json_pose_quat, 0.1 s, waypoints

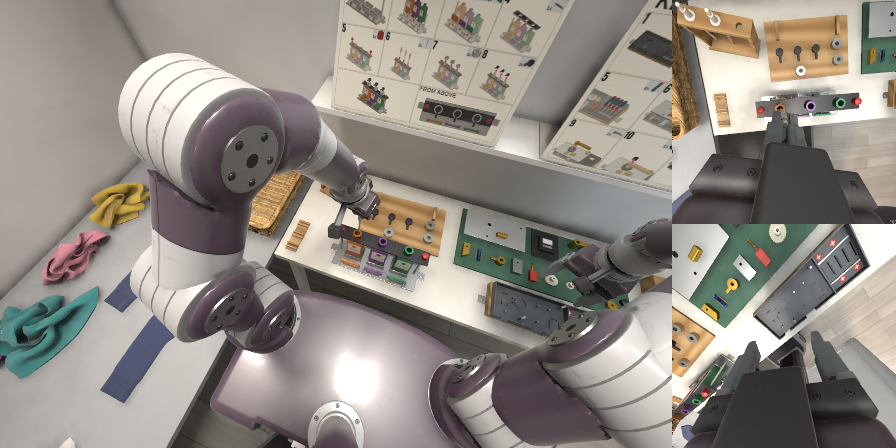R 376 -394 216, 0 1 -100, -53 -85 -1, 74. L 369 101 270, 33 -10 -94, -26 -97 1, 10. Base. Camera 4 23 826, 47 19 -86, 36 -93 0
{"right": {"position": [0.376, -0.394, 0.216], "rotation": [0.004, -0.961, 0.278, -0.001], "gripper": 0.074}, "left": {"position": [0.369, 0.101, 0.270], "rotation": [0.026, 0.976, -0.127, 0.174], "gripper": 0.010}, "base": [0.000, 0.000, 0.000]}

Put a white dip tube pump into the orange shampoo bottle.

{"right": {"position": [0.376, -0.394, 0.215], "rotation": [0.003, -0.961, 0.278, -0.002]}, "left": {"position": [0.368, 0.101, 0.218], "rotation": [0.024, 0.976, -0.125, 0.175], "gripper": 0.000}, "base": [0.000, 0.001, 0.000]}
